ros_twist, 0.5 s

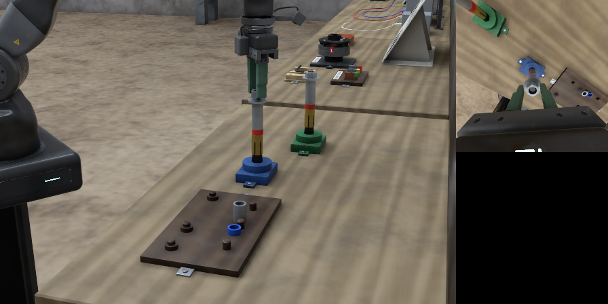R 381 444 196, 0 0 -100, 97 -26 0, 34. Camera 1432 -344 538, -78 53 -34, 56 83 -1

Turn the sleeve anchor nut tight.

twist: {linear: {x: 0.000, y: 0.000, z: 0.000}, angular: {x: -0.01, y: 0.00, z: 1.09}}
gripper: {position: 0.034}
